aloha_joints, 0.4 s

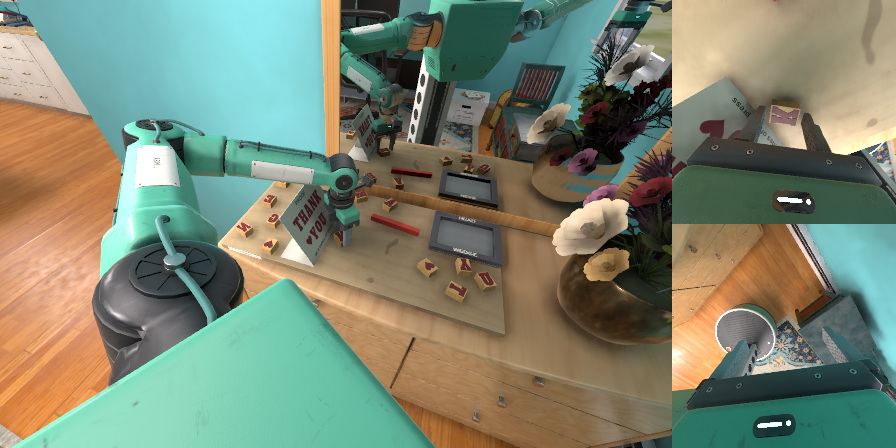R joints 22 113 -5 125 118 -91 29, 374 -439 347, 0 0 -100, 1 -100 0, 110. L joints 72 82 -88 113 81 -75 20, 470 477 46, 0 -1 -100, -21 -98 1, 54. Torso joints 549. Base. Head 50 44. Camera 118 76 614, 45 55 -70, 77 -64 0
[1.252, 1.427, -1.540, 1.965, 1.412, -1.315, 0.349, 0.49, 0.385, 1.980, -0.095, 2.175, 2.067, -1.589, 0.507, 1.00, 0.549, 0.000, 0.000, 0.000, 0.877, 0.763]

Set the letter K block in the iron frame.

[1.252, 1.423, -1.540, 1.961, 1.414, -1.315, 0.348, 0.30, 0.386, 1.980, -0.096, 2.175, 2.068, -1.589, 0.507, 1.00, 0.549, 0.000, 0.000, 0.000, 0.876, 0.763]
